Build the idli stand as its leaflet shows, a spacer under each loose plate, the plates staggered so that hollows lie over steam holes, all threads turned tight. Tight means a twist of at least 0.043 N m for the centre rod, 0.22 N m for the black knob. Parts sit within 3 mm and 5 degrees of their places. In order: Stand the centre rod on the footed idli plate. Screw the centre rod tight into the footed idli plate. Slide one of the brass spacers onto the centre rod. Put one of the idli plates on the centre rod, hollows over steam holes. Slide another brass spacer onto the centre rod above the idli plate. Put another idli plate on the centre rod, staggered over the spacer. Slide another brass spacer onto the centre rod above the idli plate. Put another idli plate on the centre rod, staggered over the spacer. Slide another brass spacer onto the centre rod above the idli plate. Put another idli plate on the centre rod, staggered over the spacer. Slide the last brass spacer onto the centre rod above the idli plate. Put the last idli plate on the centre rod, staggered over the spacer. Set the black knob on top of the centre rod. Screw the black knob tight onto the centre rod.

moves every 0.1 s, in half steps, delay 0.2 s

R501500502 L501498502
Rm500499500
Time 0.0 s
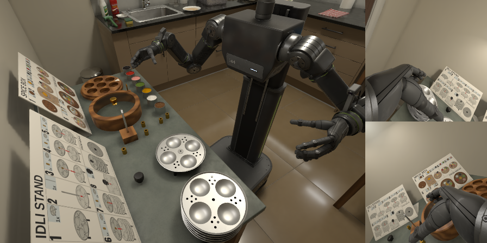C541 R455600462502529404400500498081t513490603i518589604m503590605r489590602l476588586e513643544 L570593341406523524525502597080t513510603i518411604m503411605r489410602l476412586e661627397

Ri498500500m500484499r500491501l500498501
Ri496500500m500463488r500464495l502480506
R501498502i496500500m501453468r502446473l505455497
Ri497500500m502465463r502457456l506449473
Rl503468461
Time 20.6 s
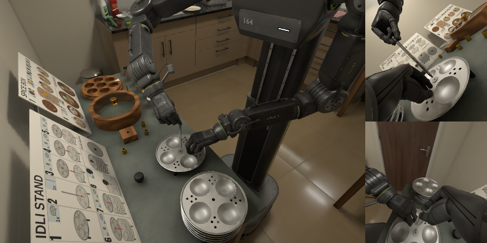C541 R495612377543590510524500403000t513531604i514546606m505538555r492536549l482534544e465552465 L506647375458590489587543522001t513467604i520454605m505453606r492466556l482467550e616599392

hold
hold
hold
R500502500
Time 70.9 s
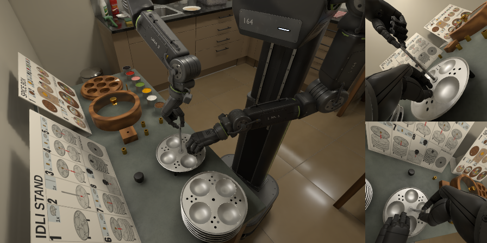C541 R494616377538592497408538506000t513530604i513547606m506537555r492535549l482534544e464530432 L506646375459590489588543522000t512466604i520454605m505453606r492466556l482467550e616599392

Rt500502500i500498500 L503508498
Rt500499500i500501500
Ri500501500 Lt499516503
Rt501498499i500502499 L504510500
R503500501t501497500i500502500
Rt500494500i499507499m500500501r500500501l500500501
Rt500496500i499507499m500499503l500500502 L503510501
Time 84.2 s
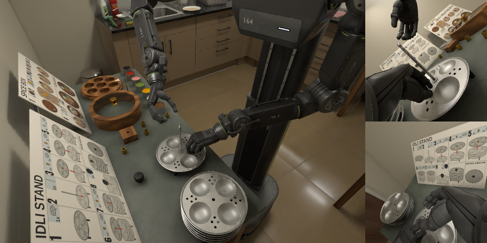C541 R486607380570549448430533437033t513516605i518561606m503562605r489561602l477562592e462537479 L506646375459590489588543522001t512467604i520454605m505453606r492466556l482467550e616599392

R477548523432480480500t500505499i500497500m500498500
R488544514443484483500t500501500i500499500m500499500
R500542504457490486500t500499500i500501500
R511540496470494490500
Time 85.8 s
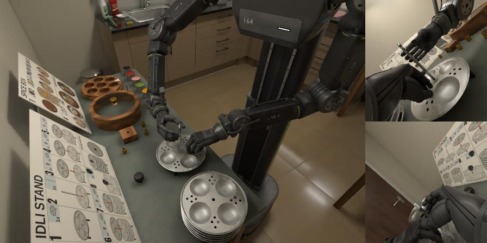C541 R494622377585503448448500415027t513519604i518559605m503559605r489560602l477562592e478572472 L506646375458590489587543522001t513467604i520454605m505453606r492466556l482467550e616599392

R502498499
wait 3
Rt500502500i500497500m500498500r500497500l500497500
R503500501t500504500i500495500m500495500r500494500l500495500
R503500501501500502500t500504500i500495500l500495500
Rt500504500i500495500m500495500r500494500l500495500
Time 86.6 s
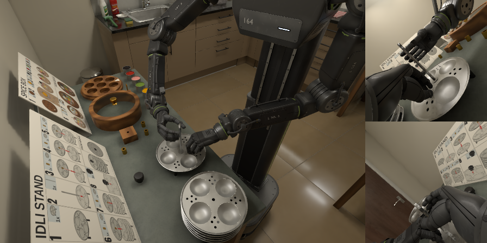C541 R494622377585503448448500415025t513520604i518558605m503558605r489558602l477560592e478572472 L506646375458590489587543522001t513467604i520454605m505453606r492466556l482467550e616599392

Rt500504500i500495500m500495500r500494500l500495500 Lt499516503
R502500499i500495500m500495500r500494500l500495500
Rt500504500i500495500m500495500r500494500l500495500
Rt500504500i500495500m500495500l500495500
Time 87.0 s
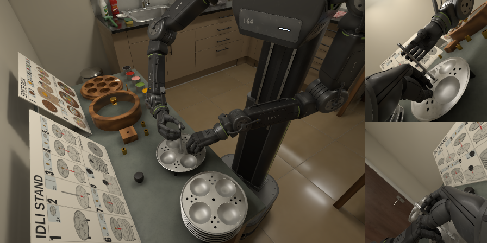C541 R495622377585504448448500415014t513525604i518552605m503552605r489550603l477553592e478572472 L506646375458590489587543522001t513467604i520454605m505453606r492466556l482467550e616599392

Rt500504500i500494500m500495500r500500499l500495500
Rt500504500i500494500m500499500r500500499l500495500 Lt499516502
Rt500504500i500499499l500496500
Rt500505499i500494498m501497499r500499500l500495500
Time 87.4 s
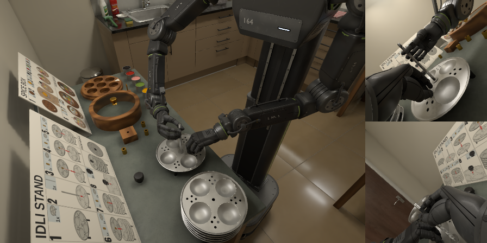C541 R494622377585504448448500415005t513529604i518547606m503547606r489548603l477547592e478572472 L506646375458590489587543522001t513467604i520454605m505453606r492466556l482467550e616599392

Rt502517493i499488495m501493497r501497499l500496500 L504508500
Rt503527486i498481492m501490495r501495498 Lt499516503
Rt504530483i498480490m500489495r501495498
R501498502500502500500i498480490l501498500 L504510500
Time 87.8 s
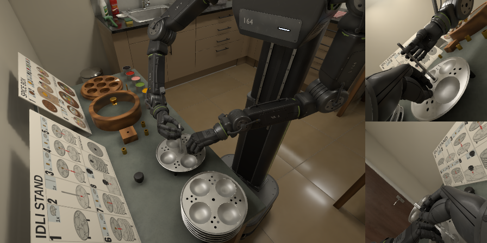C541 R495622377585504448448500415001t513532604i518545606m504547605r490548602l476542592e478572472 L506646375459590489588543522001t513467604i520454605m505453606r492466556l482467550e616599392

R500498504500510500500
R500500504500518500500
R503500505499530498500
R503500505499538498500 Lt498516503
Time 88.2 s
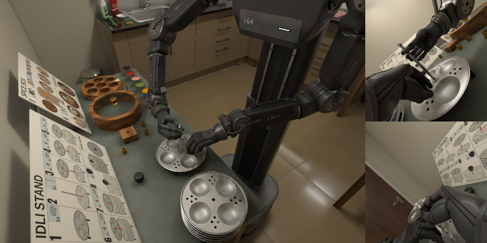C541 R495622377584504446446500416000t513533604i517544606m502545605r490547602l476541592e478572472 L506646375458590489587543523001t513467604i520454605m505453606r492466556l482467550e616599392

R504500507499544498500
R504500507500546500500
R504500507499546498500
R506500506501548497500
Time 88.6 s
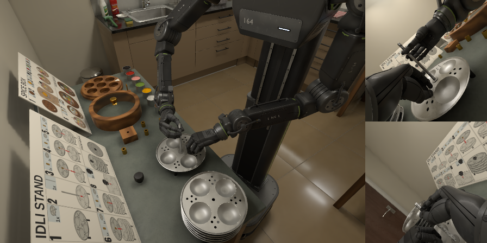C541 R495622377572504431431499428000t513533604i517544606m502545605r490547602l476541592e483575479 L506646375458590489587543522001t513467604i520454605m505453606r492466556l482467550e616599392

R506500506501548497500 Lt498516503
R506500506501548497500
R505500504499548498500
R506500506498548497500e634552517
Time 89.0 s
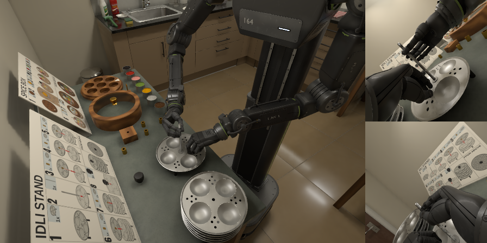C541 R495622377552505415415499448000t513533603i517544605m502545605r490547602l476541593e494582487 L506646375458590489587543522001t513467604i520454605m505453606r492466556l482467550e616599392

R506500506498548497500t504528485i499481491m502491495l501497498
R506500506498548497500
R505500504498550497500
R504500507498548497500
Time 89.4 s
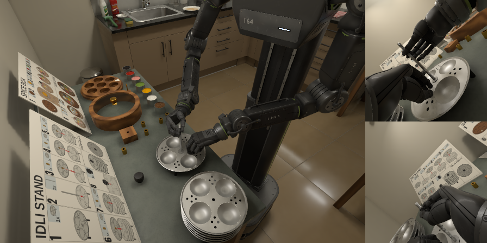C541 R495622377530504405405498470000t513533603i517544606m503544605r490547602l476542592e514590490 L506646375458590489587543522001t513467604i520454605m505453606r492466556l482467550e616599392

R504500507500544496500 Lt498515503
R504500507501536497500 Lt497515503
R503502505499526498500m501493496l503496498
R501502506
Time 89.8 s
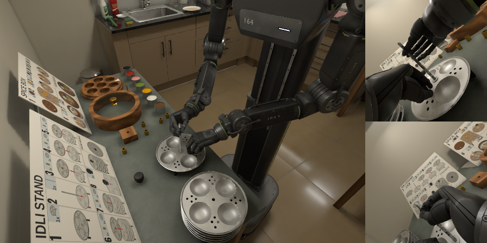C541 R495622377506504400400499494000t513533603i518543605m503543605r490546602l476542592e535595487 L506647375458590489587543523000t514467604i520454605m505453606r492466556l482467550e616599392

hold
Lt496515503
hold
Lt496515503
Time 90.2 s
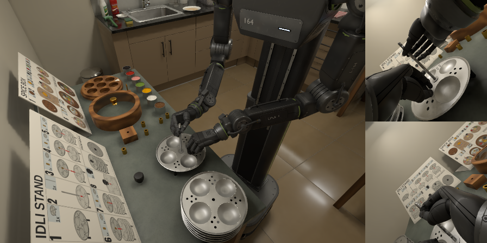C541 R495622377498504400400498502000t513533603i518543606m505543605r490546602l476543592e543595484 L506646375458590489587543523000t514466604i520454605m505453606r492466556l482467550e616599392

hold
Lt495516503
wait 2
Lt495516502
hold
R500500500500500500500 L502510499t495517502
hold
Ri498482491l504496498
Lt495517502
R500500500500500500500
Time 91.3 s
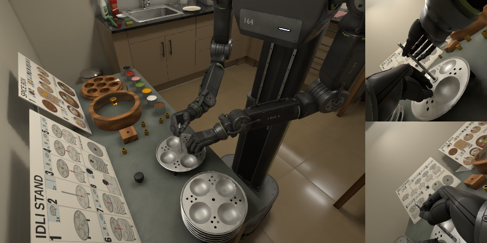C541 R495622377498504400400498502000t513533603i518543606m505543605r490546602l476542592e543595484 L506646375458590489587543523000t513466604i520454605m505453606r492466556l482467550e616599392

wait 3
Rt503526487i498484492m499494497l503498499
Rt501513495i499492497m500497499r500498499l502499499
Rt500499500i501500500m501500500r500501500l500501500
Ri501501500m501501500 L503510498
Rt500499500i500501500m500502500r500502500l500502500
Rt500499499i500502499m500502499r500502500l500503500
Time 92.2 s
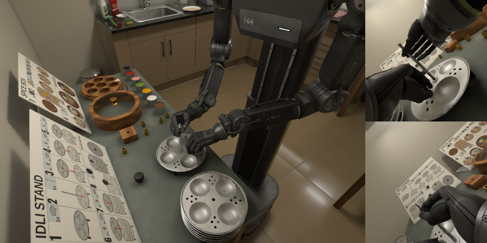C541 R495622377498504400400498502000t513532604i519545606m505544605r490547602l477542591e543595483 L506646375458590489587543523001t513467604i520454605m505453606r492466556l482467550e616599392

Rt500498500i500503500m500503500r500504500l499503500
Rt500490500i500512499m500510500r500508500l500513501
Rt499486501i499513500m499512500r500508500l500515501 L503512498
Rt499490501m499511500r500508500l501513500 Lt496517503
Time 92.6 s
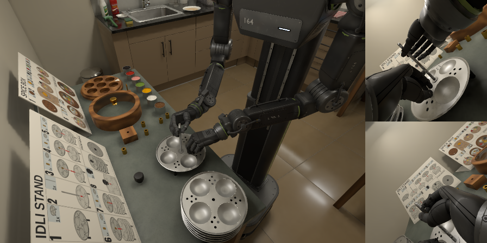C541 R495622377498504400400498502005t513530604i519547606m505547605r490550602l476546591e543595483 L506646375458590489587543522001t512467604i520454605m505453606r492466556l482467550e616599392

Rt500496500
Rl500503499
Rt500501500
Rl500501500
Lt497518503
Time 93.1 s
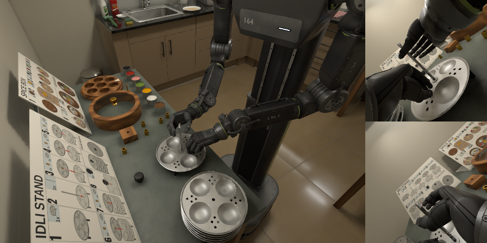C541 R495622377498504400400498502028t513519604i518559605m504560605r490560602l477561591e543595484 L506646375458590489587543522000t512466604i520454605m505453606r492466556l482467550e616599392

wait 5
R499500498499500498500 L503510498
R498502497498500497500
Lt497519502
hold
hold
L503510498
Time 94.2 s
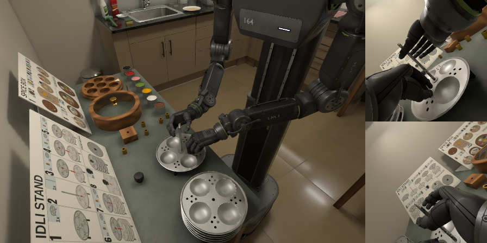C541 R495622376498504400400499502028t513519604i518559605m504560605r490560602l477562592e543595483 L506646375458590489587543522000t513466604i520454605m505453606r492466556l482467550e616599392

hold
Rt500499500r500501500
R501498509t500496500i500504500m499504500r500505500l500504500 L503512498t497518503
R500498523
R501496544 Lt498518503
R503490563t500498500m500501500
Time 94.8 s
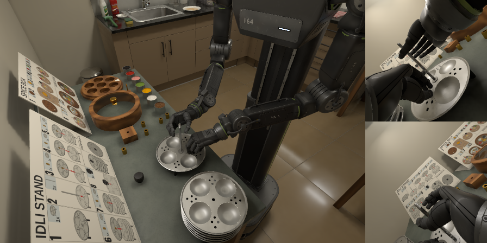C541 R495622377498503400400499502031t513517604i518561605m503562605r490563602l477564592e543595483 L506646375458590489587543522001t513467604i520454605m505453606r492466556l482467550e616599392

R503484580
R504478593 Lt497517503
R503478580
R502484550
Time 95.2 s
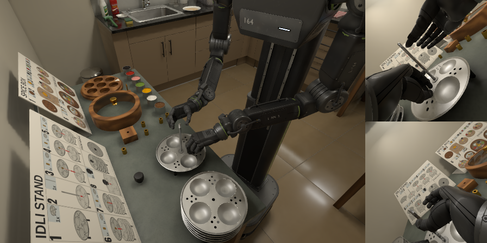C541 R495621387498504400400499502036t513515604i518563605m503564605r490565602l477566592e543592492 L506647375458590489587543522001t513467604i520454605m505453606r492466556l482467550e616599392

R502492522 L503510498
hold
hold
L503512498t498517504
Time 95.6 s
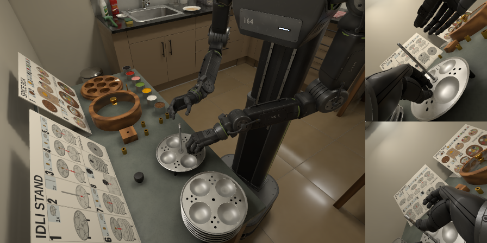C541 R495618396498504400400499502036t513515604i518563605m503564605r490565602l477566592e542587501 L506647375458590489587543522001t512467603i520454605m505453606r492466556l482467550e616599392

hold
R499500498
Lt498518502
L501512497
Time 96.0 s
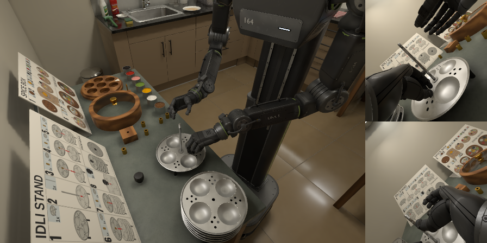C541 R496618396498503400400499502036t513515604i518563605m503564605r490565602l477566592e542587501 L506646375458590489587543522000t513466605i520454605m505453606r492466556l482467550e616599392

Lt498519502
hold
hold
Rt500499500i500502500m500499500 L503510498t499518502
Rt500493501i499509501m500490494r500494498l500499500
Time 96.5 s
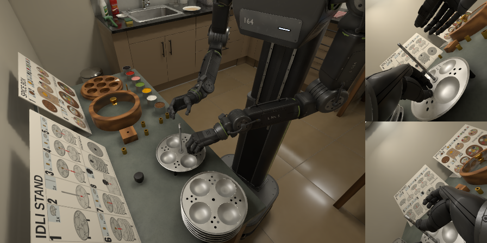C541 R495618396498503400400499502036t513515604i518563605m503564605r490565602l477566592e542587501 L506646375458590489587543522001t513467604i520454605m505453606r492466556l482467550e616599392

Rt500484501i497518501m501478481r500481489l503485497
Rt500479499i495521498m502475465r501470469l506469482
Rt500482498i496516497m502484467r502476462l505470467
Rt500489498m501495481r501489470l503484466
Rm500499493r500499484l500498478
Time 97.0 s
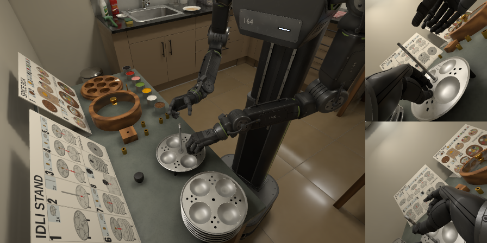C541 R495619396498503400400499502048t513501605i515582606m504541585r490544589l479548587e542587501 L506647375458590489587543522001t513467603i520454605m505453606r492466556l482467550e616599392

Rm500500496r500501493l500501490
Lt498517504
Re522502494
Rr500500499l500500499e548504483
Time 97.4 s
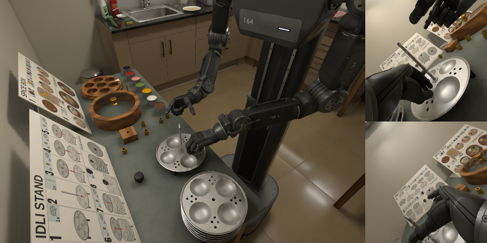C541 R495618396498503400400499502060t512490603i513589604m505536565r491534557l482533552e542587501 L506647375458590489587543522001t513467603i520454605m505453606r492466556l482467550e616599392

Re568504473 Lt499517503
Re572504468
Re570502465
R500502500e563502465
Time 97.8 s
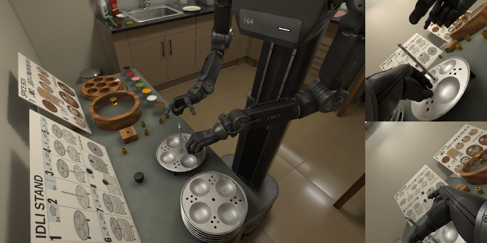C541 R495618396498503400400499502060t512490603i513589604m505536563r491534556l482533551e547588499 L506646375458590489587543522001t513467604i520454605m505453606r492466556l482467550e616599392

Re557500463
Re555500463 Lt498517502
Re551500460
Re550500458
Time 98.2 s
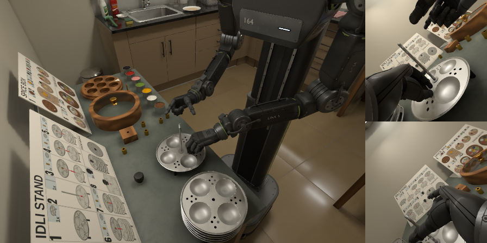C541 R495618396498503400400499502060t512490603i513589604m505536563r491534555l482533551e557588494 L506646375458590489587543522001t513467604i520454605m505453606r492466556l482467550e616599392

R497500502506502499500t500504501i500495501e543496467 L502506499t498523502i500495500m500495500
R490494506517508494500t500510501i500490501 L502498499t498530501i500489500m500489500
R478494513533514489500t500512501i500489501 L503488498t498533500i500489500m500489500
R462498523551522484500t500508500 L504474500t498532500
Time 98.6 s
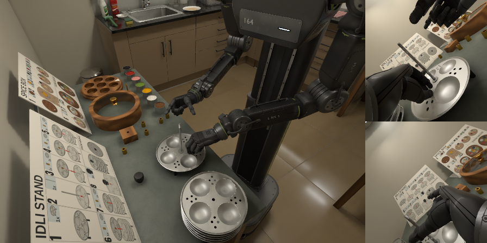C541 R495618396497504400400499503059t513491604i513588604m505536563r491534555l482533551e565588488 L506646375458590489587543522002t513467604i520453605m505453606r492466556l482467550e616599392

R449504531563528481500t500504500i500495500 L505466497496506498500t499526499
R440514536571530478500t500502500i500496500m500500499 L506462494492516495500
R432524538574532479500t500508500i500490500m500500498r500500499l501500499e446520504 L507460489484532493500t500497500
R427532537575532478500t500502500i500497500m500500499r501500500e410532502 L513464483477548488500t501482501
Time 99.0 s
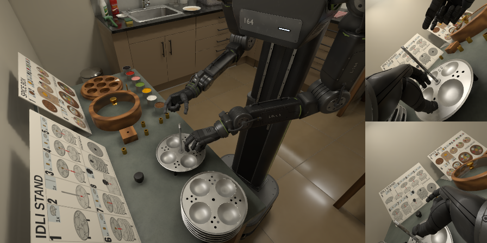C541 R490619399489527404401505513042t513502604i513577605m505536563r491534555l482533551e567586489 L506643375459591489588542522042t511496604i520442605m505442606r492466556l482467550e618599391

R424538536575532478500i500502500r500500501e380538498 L518470475469562484500t501480501
R421542536573532477500i500504500m500500501r500500501e362540487 L522476470465570481500t501486500
R425546534569530479500e374536466 L527480467464574479500t501493500
R430548528561528482500e401532448 L531482465463576478500
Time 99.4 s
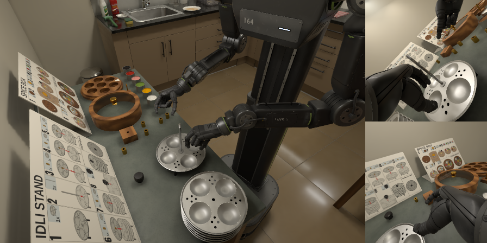C541 R478625405480563425405508532036t513506605i513572605m505536562r492534555l483533550e556590490 L508637373461591487592539498033t512487605i520442605m505442606r492466556l482467550e620598371

R441546522550522486500 L533484462463576478500
R454544516538516489500 L536484460463576478500
R464542510524510493500 L538486458463576478500
R471544506 L538486458463576478500
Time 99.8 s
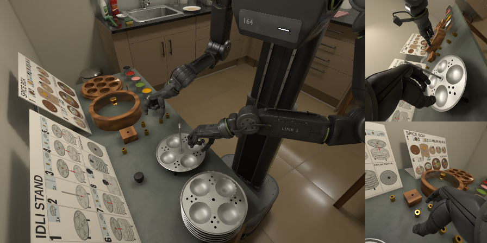C541 R467633411478586455412503548038t513505605i513574605m505536562r492534556l483533550e539596484 L511634368465592483586524454026t513480605i520442605m505442606r492466556l482467550e616586341

R478540502506502499500 L535486458462574476500
L535488458462574476500e447404431
L534488459462576476500e450416448
L535490461463576478500
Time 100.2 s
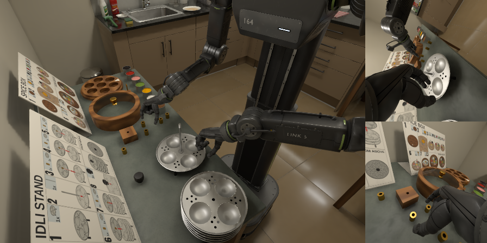C541 R461640412479591465414500552038t513505605i513574605m505536562r492534556l483533550e535597478 L517632361468592477561502421026t513480605i520442605m505442606r492466556l482467550e608569322

L535490461463576478500
L535492461463576478500
L536494460463576478500
L536494460463576478500
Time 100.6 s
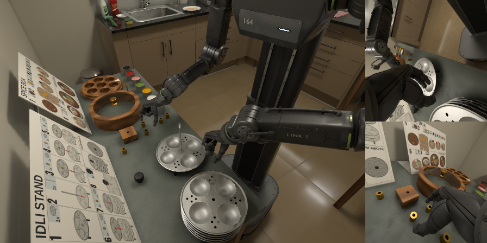C541 R460642412479591465415500552038t513505605i513574605m505536562r492534556l483533550e534598478 L522630354468590471524478405026t513480605i520442605m505442606r492466556l482467550e601557315

R501500502 L535496461463576478500
L535498461463574478500
L534502463464570479500
L531504465467564480500
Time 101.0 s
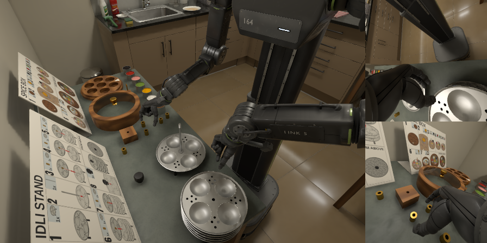C541 R460642412479591465414500552038t513505605i513574605m505536562r492534556l483533550e534598478 L528630348465588467482459411026t513480605i520442605m505442606r492466556l482467550e596551313

L525504471472554484500
L522506478478544487500
L518510480483530491500
L521522480490518495500
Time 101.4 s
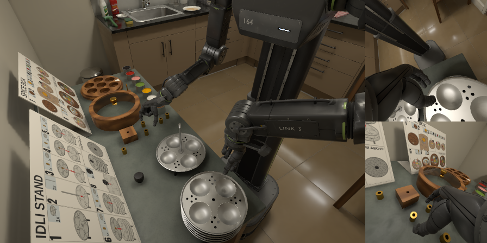C541 R460642412479591465414500552038t513505605i513574605m505536562r492534556l483533550e534598478 L532630342461585465448448432026t513480605i520442605m505442606r492466556l482467550e592547312

L516524481
L513520487
hold
hold
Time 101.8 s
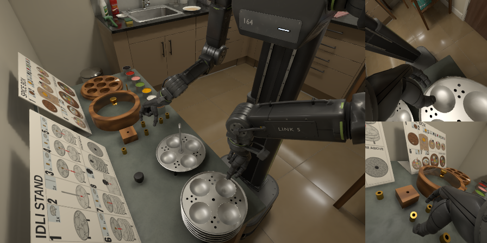C541 R460642412479591465414500552038t513505605i513574605m505536562r492534556l483533550e534598478 L535633338460584464438446443026t513480605i520442605m505442606r492466556l482467550e592547312

hold
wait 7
R502498503 L500498504
hold
hold
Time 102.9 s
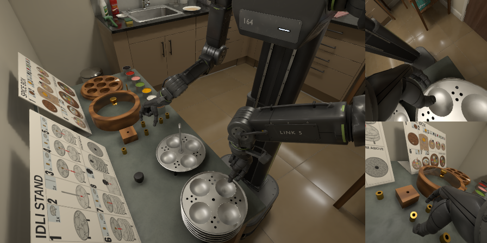C541 R460642412479591465414500552038t513505605i513574605m505536562r492534556l483533550e534598478 L536634337460584464437446444026t513480605i520442605m505442606r492466556l482467550e592548312

R502498503
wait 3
R498514497t500505500i500494500 L499508503
R497528490 L498516504
R493540485i500495500e484502481 L498526504e487508505
